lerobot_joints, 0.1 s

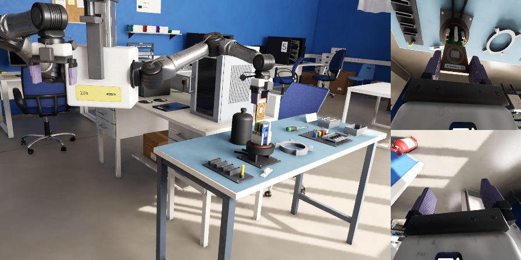R joints 117 1 -100 55 -63 98 -126, 590 32 418, 0 0 -100, 0 100 0, 94. L joints 56 135 -75 97 112 -78 3, 81 736 282, 0 0 -100, -64 76 0, 57. Torso joints 370. Base. Camera 1516 450 575, -95 0 -30, -2 100 5
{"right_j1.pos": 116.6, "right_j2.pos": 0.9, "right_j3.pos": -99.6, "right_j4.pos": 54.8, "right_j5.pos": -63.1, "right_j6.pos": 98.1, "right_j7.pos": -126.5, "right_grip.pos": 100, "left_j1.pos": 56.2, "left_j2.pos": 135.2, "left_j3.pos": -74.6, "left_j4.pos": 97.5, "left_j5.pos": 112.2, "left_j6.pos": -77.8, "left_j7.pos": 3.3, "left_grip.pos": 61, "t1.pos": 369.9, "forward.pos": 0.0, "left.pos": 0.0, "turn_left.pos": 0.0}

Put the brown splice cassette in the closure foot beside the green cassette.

{"right_j1.pos": 116.6, "right_j2.pos": 0.9, "right_j3.pos": -99.6, "right_j4.pos": 54.8, "right_j5.pos": -63.1, "right_j6.pos": 98.1, "right_j7.pos": -126.5, "right_grip.pos": 100, "left_j1.pos": 57.0, "left_j2.pos": 134.3, "left_j3.pos": -77.4, "left_j4.pos": 98.1, "left_j5.pos": 111.0, "left_j6.pos": -75.4, "left_j7.pos": 3.8, "left_grip.pos": 51, "t1.pos": 369.8, "forward.pos": 0.0, "left.pos": -0.1, "turn_left.pos": 0.0}
